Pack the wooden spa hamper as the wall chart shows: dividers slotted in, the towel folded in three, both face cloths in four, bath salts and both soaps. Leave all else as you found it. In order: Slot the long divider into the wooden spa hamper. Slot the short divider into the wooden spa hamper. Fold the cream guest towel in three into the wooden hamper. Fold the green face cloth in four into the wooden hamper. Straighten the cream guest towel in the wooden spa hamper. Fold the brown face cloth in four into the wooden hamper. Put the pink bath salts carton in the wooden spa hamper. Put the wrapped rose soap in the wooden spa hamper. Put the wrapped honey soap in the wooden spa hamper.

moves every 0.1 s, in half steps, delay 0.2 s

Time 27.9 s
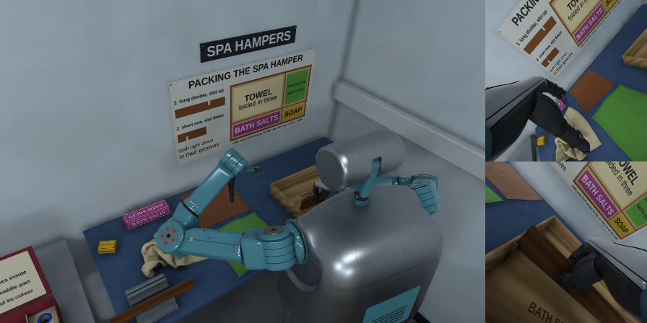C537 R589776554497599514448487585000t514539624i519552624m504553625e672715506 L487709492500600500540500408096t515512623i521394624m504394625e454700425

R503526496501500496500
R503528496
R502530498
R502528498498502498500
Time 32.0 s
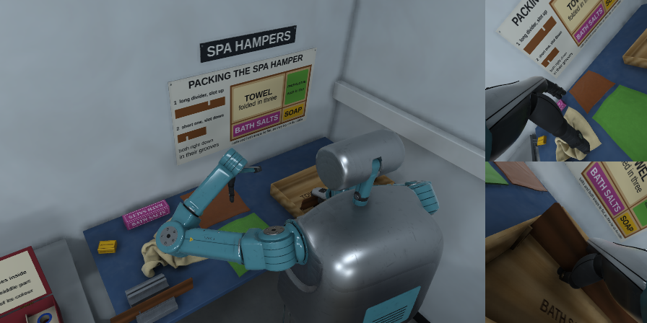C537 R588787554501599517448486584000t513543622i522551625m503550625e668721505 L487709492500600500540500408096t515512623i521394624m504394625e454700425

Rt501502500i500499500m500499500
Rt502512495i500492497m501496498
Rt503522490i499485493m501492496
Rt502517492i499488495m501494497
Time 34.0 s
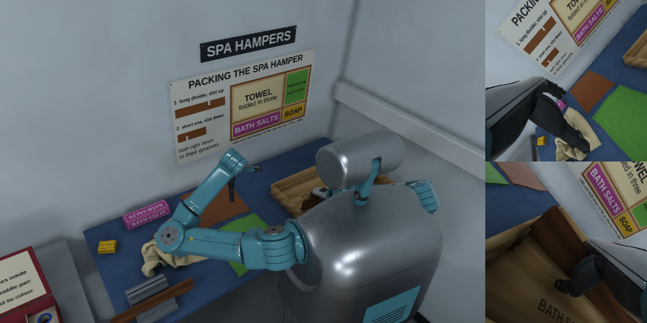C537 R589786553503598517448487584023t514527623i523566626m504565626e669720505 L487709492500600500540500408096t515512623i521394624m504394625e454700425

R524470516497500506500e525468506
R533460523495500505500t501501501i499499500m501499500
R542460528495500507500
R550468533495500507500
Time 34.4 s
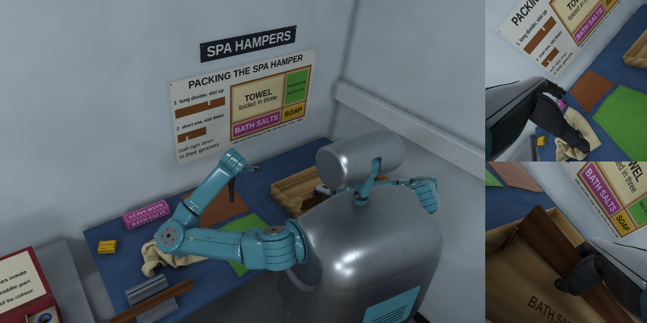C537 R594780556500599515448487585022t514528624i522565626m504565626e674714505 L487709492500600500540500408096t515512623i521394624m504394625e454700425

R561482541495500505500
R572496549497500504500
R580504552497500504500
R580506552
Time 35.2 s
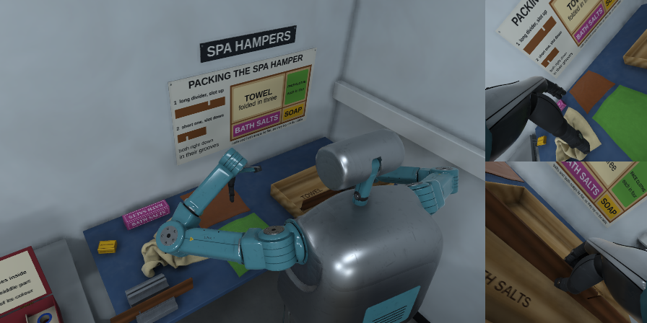C537 R624777575493599510449488585020t515529625i521564626m505564626e685702502 L487709492500600500540500408096t515512623i521394624m504394625e454700425

R577506553500500502500
R576504551499500504500
R565504543
R548506531498500502500
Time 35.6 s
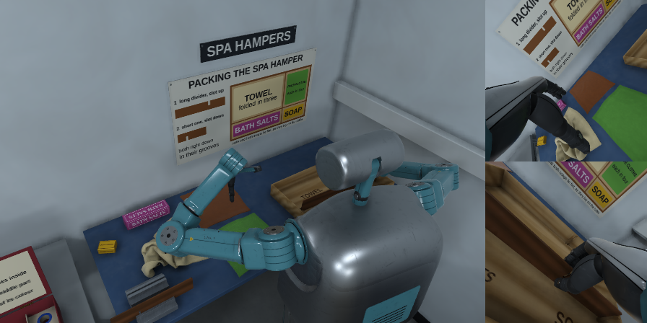C537 R641778587491599510450487585020t515529625i521564626m504564626e684701504 L487709492500600500540500408096t515512623i521394624m504394625e454700425

R526504518
R509500507
hold
Rt500502500i500498500m500498500
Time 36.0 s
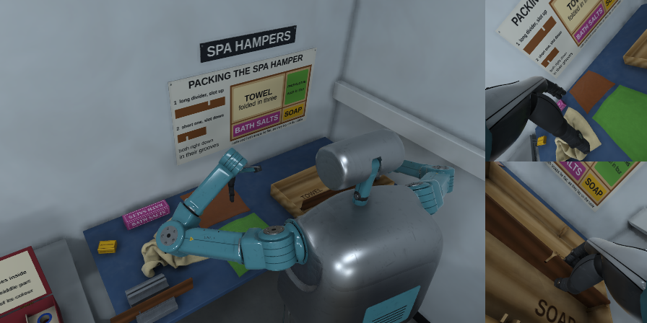C537 R647779591490599508450488586020t515529625i521564626m504564626e682704505 L487709492500600500540500408096t515512623i521394624m504394625e454700425

Rt500506500i500494500m500494500
hold
Rt500506500i500494500m500494500
Rt500506500i500494500m500494500
Rt500506499i500494499m500498499
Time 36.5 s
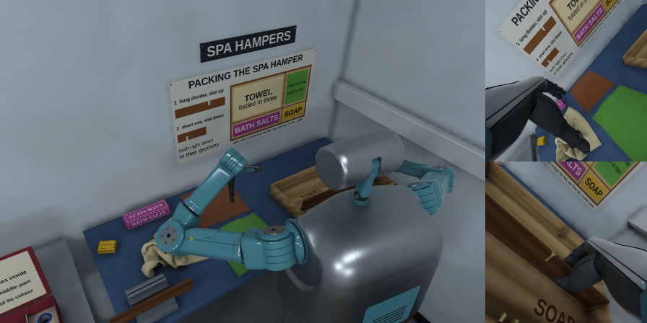C537 R647779591490599509450488586010t515534625i521559626m505559626e682704505 L487709492500600500540500408096t515512623i521394624m504394625e454700425

Rt500506500i500497500
R500496498502500498500t500503499i500496499m500496499
R500488498503500496500t501512495i499489496m500492497
R500482498503500496500t503522490i498482492m500489495
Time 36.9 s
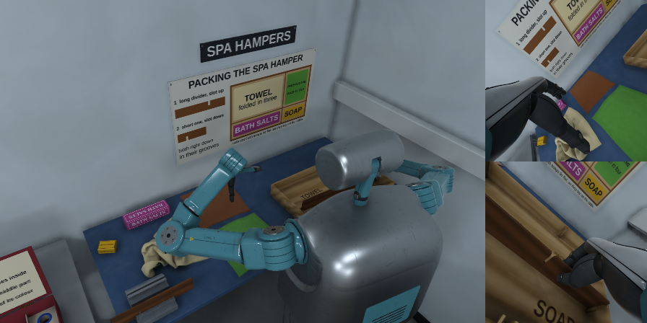C537 R647779591490599509450487585002t515540625i521556626m504557626e682703504 L487709492500600500540500408096t515512623i521394624m504394625e454700425

R498478498503500496500t504527487i498480490m500488494
R498478500505500497500m501490495
Rm501490495
R500488502i498482492
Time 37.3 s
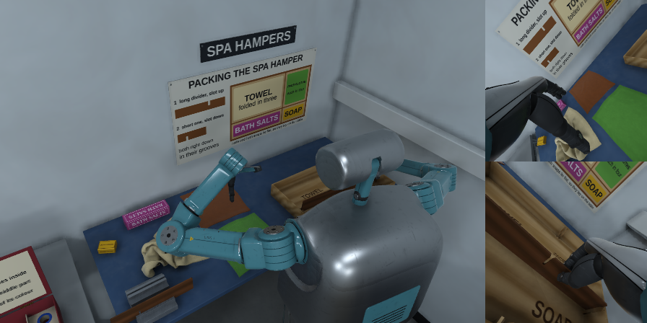C537 R647776591493599510449488585000t515540624i520553625m504554625e684701504 L487709492500600500540500408096t515512623i521394624m504394625e454700425

hold
R500492500
hold
R500496500
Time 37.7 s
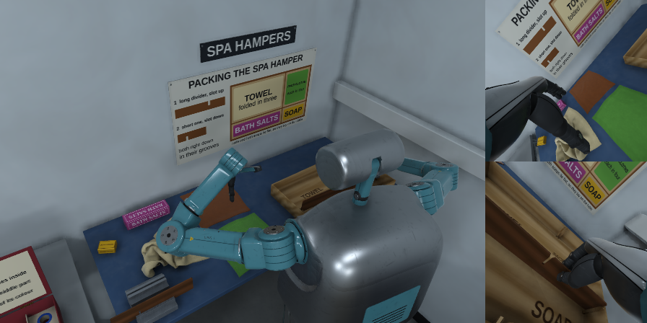C537 R647775591494599511449487585000t515540624i521553626m504554626e684700504 L487709492500600500540500408096t515512623i521394624m504394625e454700425

R502500500498500502500
R502506502497500504500
R502510502497500506500
R500510500
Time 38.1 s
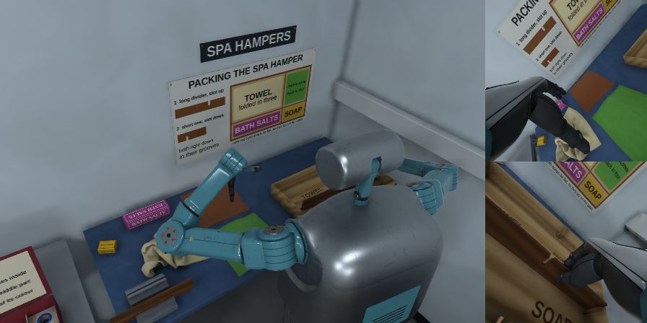C537 R647776591492599510449487585000t515540624i520553626m504554626e683701504 L487709492500600500540500408096t515512623i521394624m504394625e454700425

R500506500498500502500
R500502500498500502500
hold
hold
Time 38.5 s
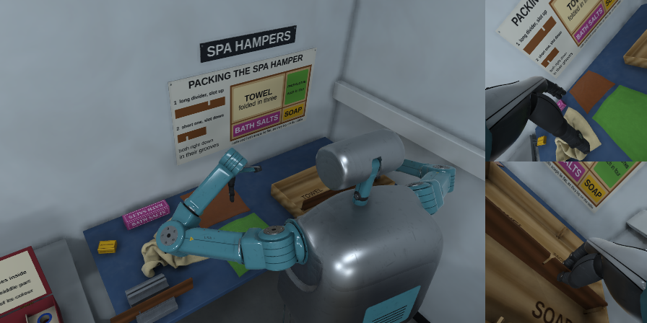C537 R648777591490599509449487585000t515540624i520553626m504554626e682703504 L487709492500600500540500408096t515512623i521394624m504394625e454700425

hold
R498502498
R496502497 B501499499
R493502495 B503497499
R491502491 B504496498
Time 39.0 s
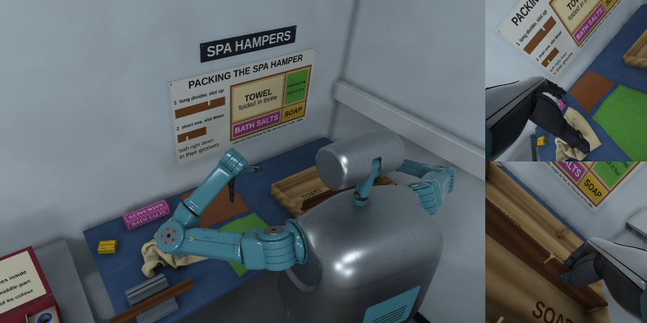C537 R647777591490599509449487585000t515540624i520553626m504554626e682703504 L487709492500600500540500408096t515512623i521394624m504394625e454700426

R489502490500498500500 B504496498
R486502488t503527487i499482491 B505495498
R484502484 B507493497
R482502483 B508492496
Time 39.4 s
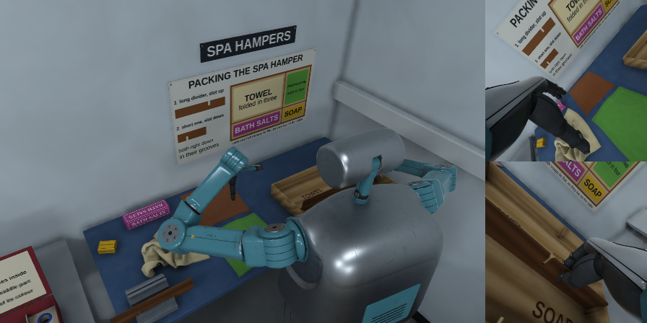C537 R647777591490599509449487585000t515540624i520553626m504554625e685702506 L488709495500600500539500408096t515512623i521394624m504394625e455700429

R480502481500498500500 B508492496
R479502479 B508491496
R477502479500498500500 B509490496
R477502477 B510490495
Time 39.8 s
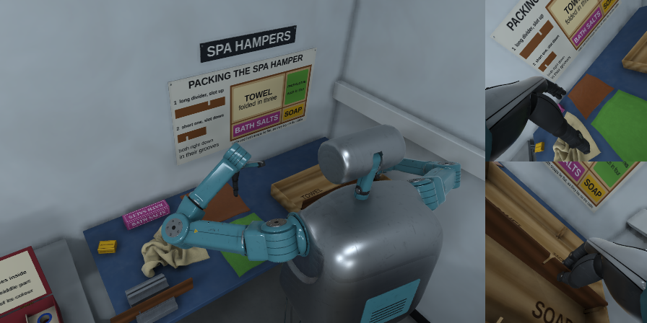C537 R647777591490599509449487585000t515540624i522553625m504554625e690700508 L491709501500600500538500408096t515512623i521394624m504394625e457700435

R475502476500498500500 B511489495
R475502474500496500500 B511489495
R473502474 B511489495
R473502474 B511489494
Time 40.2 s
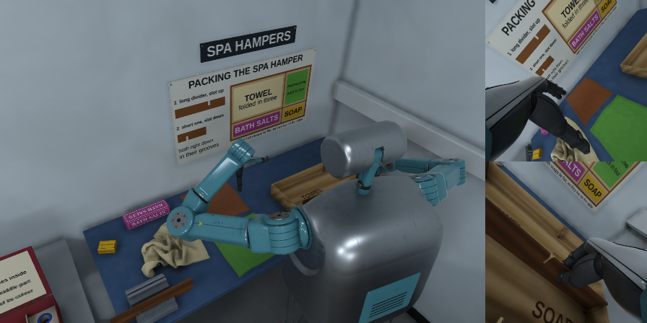C537 R647777591491599509450487585000t515540624i522553625m504554625e695699512 L494709508500600500537500407096t515512623i521394624m504394625e460700443

R473502474498498500500 B511488494
R474502472498496500500 B511488495
R476502472 B511489495
R475502474500498502500 B511489495
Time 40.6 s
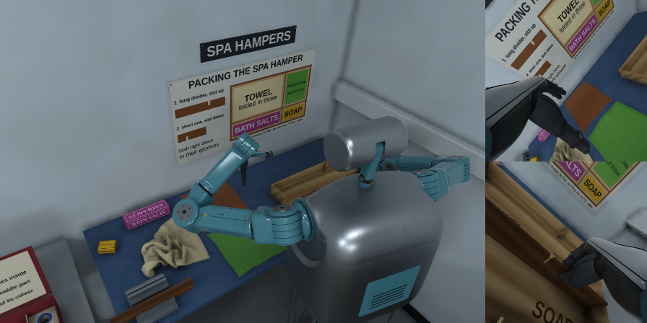C537 R647777591491599509449488585000t515540624i522553625m504554625e701698515 L499709516500600500535500406096t515512623i521394624m504394625e463700452

R475502474 B511489495
R477502477500498500500 B510490495
R479502479 B509491495
R480502481500498500500 B509491496
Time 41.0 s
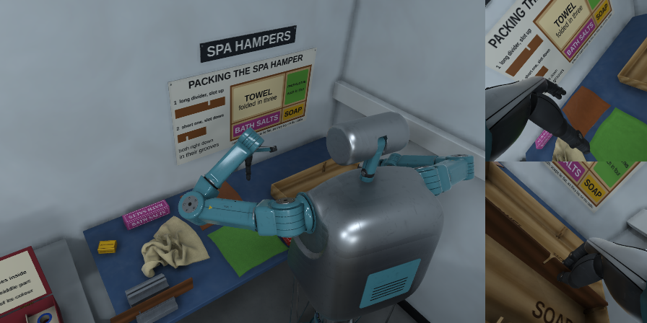C537 R647777591490599509450487585000t515540624i522553625m504554625e706699518 L503709524500600500534500406096t515512623i521394624m504394625e466700460

R482502481 B508492496
R484502484500498500500 B507493497
R486502486500498500500 B506494497
R488502488 B505495498
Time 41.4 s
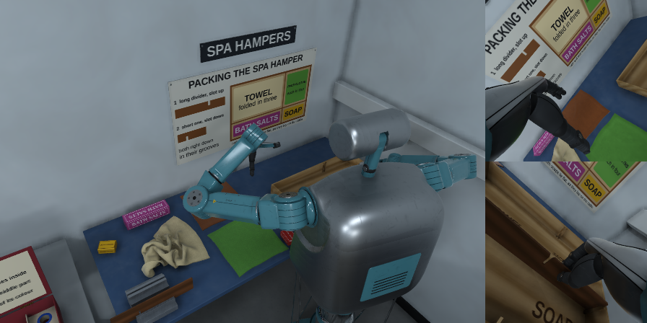C537 R647777591490599509450487585000t515540624i522553625m504554625e710700520 L507709530500600500532500405096t515512623i521394624m504394625e468700466

R489502490 B504496498
R491502493 B503496498
B502497499
R498502498
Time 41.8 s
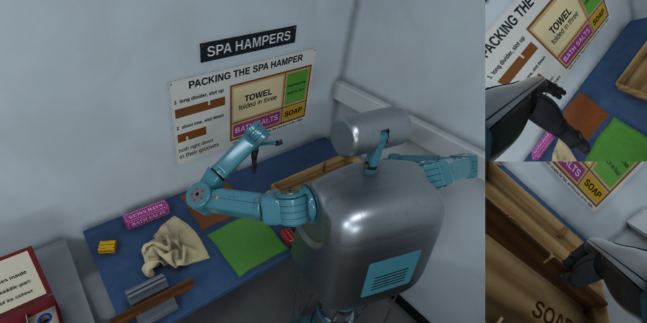C537 R647777591490599509450487585000t515540624i522553625m504554625e711701521 L508709533500600500532500405096t515512623i521394624m504394625e470700470

hold
hold
hold
R500496500 L511506506500504500500t500499500i500501500m500501500e500494502
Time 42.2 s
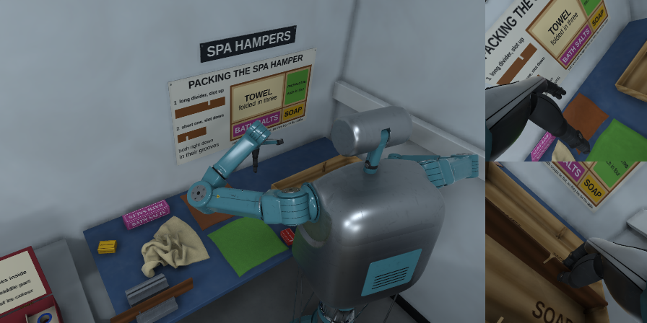C537 R647777591490599509450487585000t515540624i522553625m504554625e712701522 L509709534500600500532500405096t515512623i521394624m504394625e470700470

L526514514500510500500t500494501i500506501m500507500e499488506
L549528527500518500500t500489501i500511501m500512500e502486516
L571540538502526500500t500485501i500514501m500512500e515502534
L590552549502532498500t500487500i500512500m500512500
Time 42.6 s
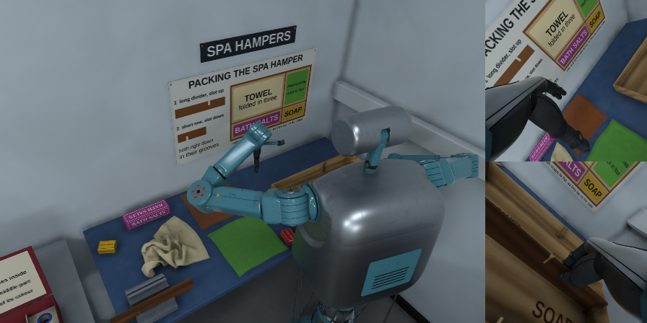C537 R647777591490599509450488586000t515540624i522553625m504554625e712700522 L513711536500600500527500404094t515508624i521399625m504398625e470698472

L603560557502538498500t500488500i500511500m500512500
L607562560502540498500t500487500i500511500m500512500
L609562560502540500500t500488500i500511500m500512500
L609562558502540500500t500497500i500501500m500501500
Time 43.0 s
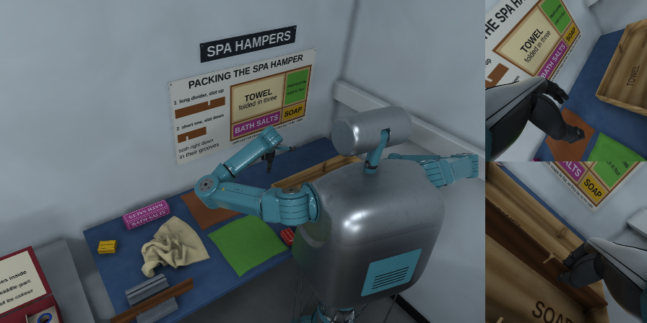C537 R647777591490599509450487586000t515540624i522553625m504554625e712700522 L532722546500600501503501400062t515491624i521415626m504414625e480705484

L609562558502540498500t500489498i500507499m500503499
L609562560504538499500t500499500i500504500m500504500
L607564558504538499500t500498500m500505500e570520544
L599566554502534498500t500499500i500502500m500501500
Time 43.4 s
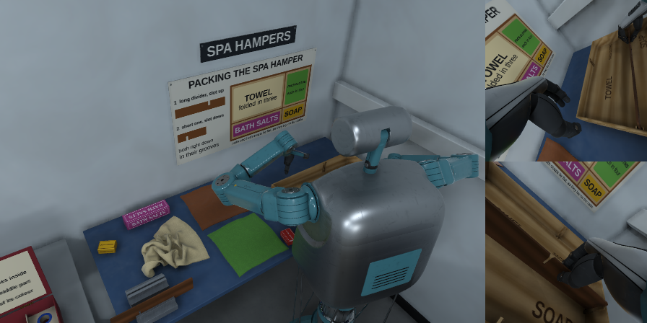C537 R647777591490599509450487586000t515540624i522553625m504554625e712700522 L556735559500600501474501404043t515480624i521424625m504421625e494711496

L590566549502530498500t501487498i500508498m500503499
L581568542502522498500t500501500i500499500m500501500
L572568536502518498500i500497501
L566570534502514498500t499507501i500496501
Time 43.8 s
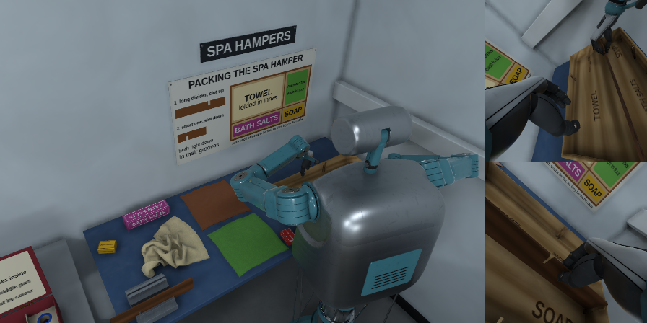C537 R647777591490599509450487585000t515540624i522553625m504554625e712700522 L577749570501600502452502413031t516474623i521430624m504425625e510715503

L560572531502512498500
L551570525502510498500e557510510
L538568517502508498500e543498512
L521564511e527492512
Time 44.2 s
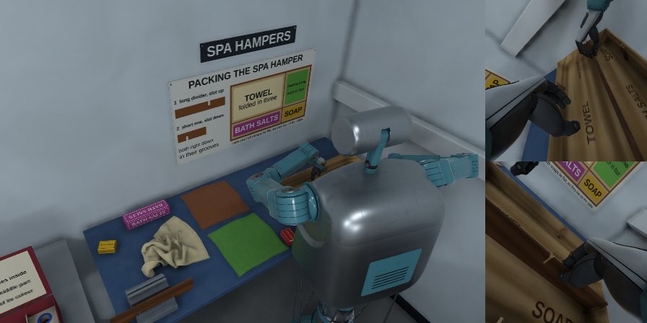C537 R647777591490599509450487586000t515540624i522553625m504554625e712700522 L591764576502600502443503418040t515481624i521426626m504425625e524718506

L509560505e519492509
L502558502e516498504
L500558500500500500500e521510497
L498554500e521518493
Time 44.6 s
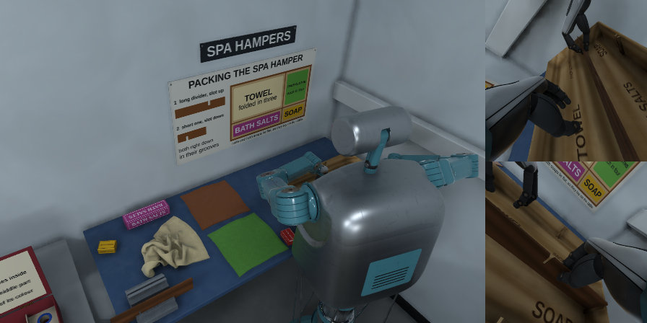C537 R647777591490599509450487586000t515540624i522553625m504554625e712700522 L595777578502600503441503420040t515481624i521426626m504425625e529716508

L500546500
L500532500
L500520500
hold
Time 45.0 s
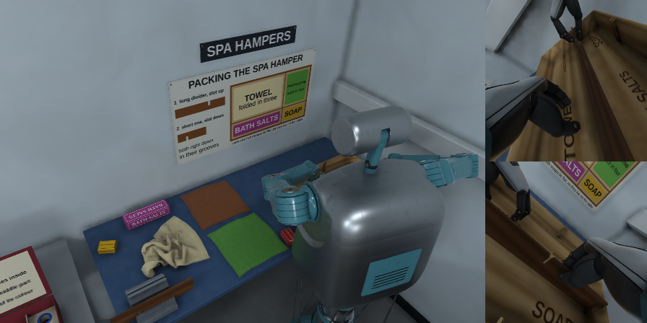C537 R647777591490599509450487585000t515540624i522553625m504554625e712700522 L595788579502600502441503420040t515481624i521426626m504425625e534720506

hold
hold
L498506500
L498512500
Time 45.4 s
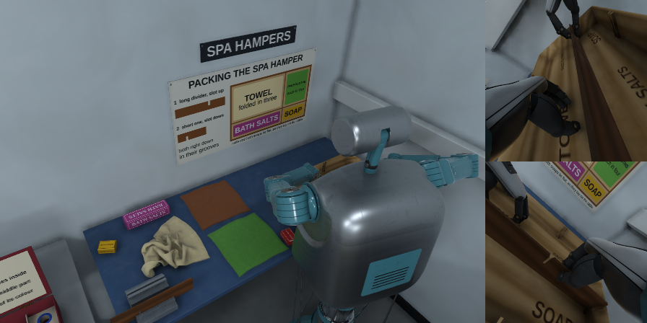C537 R647777591490599509450487585000t515540624i522553625m504554625e712700522 L595790579502600503441503420040t515481624i521426626m504425625e534720506

L500516498
L500520498
L498520498
Lt501498501
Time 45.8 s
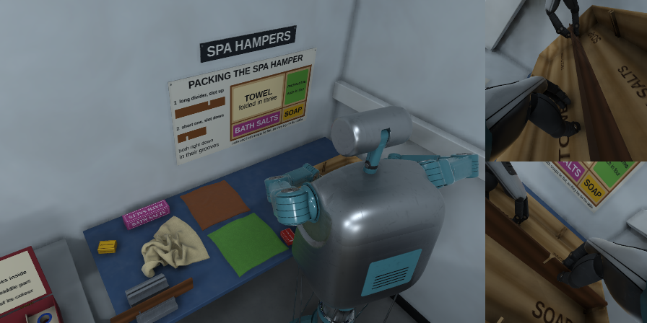C537 R647777591490599509450487585000t515540624i522553625m504554626e712701522 L595790579502600503441503420042t514482624i521426626m504425625e536720506

Rt503528486m501491496
Lt502497501
hold
Lt502497500
Lt502497500
hold
Lt502497500
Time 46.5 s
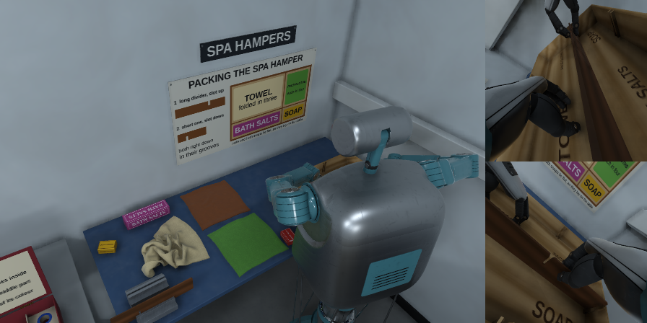C537 R647777591490599509450487586000t515541624i522553625m505555626e712701522 L595790579501600502440502420041t514482624i521426626m504425625e536720506

R500496500 Lt502496500
R500492500500500498500 Lt503496500
R498488500502500498500
R498482500502500498500
R496476499503500496500
R496472501505500497500 L499518496t502495500
R498474502t505527487i497480491m499490495
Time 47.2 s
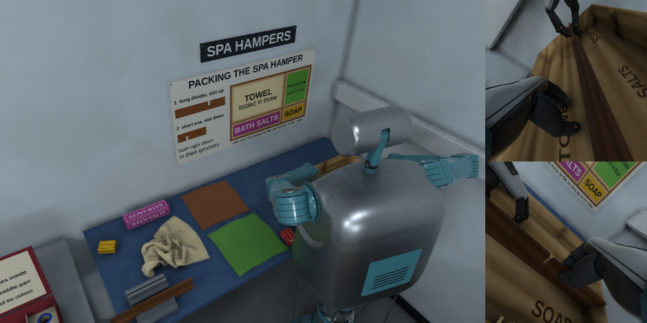C537 R647776591492599510450488586000t514541624i522554626m505555626e712700521 L595790579501600502440502420041t515482624i521426626m504425625e536720506

R498480502502500498500
R498484502 L498518498
hold
Ri496481490m501489494
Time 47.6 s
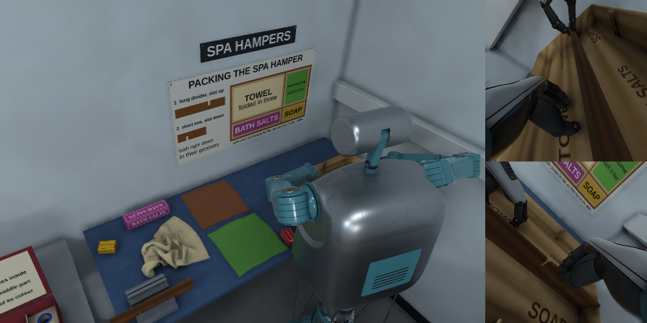C537 R647773591495599512450487585000t514541624i523553626m504555626e712699521 L595790579501600502440502420041t515481624i521426626m504425625e536720506

Lt502495500
hold
R500496500
hold
Lt502495500
Rt506528487
hold
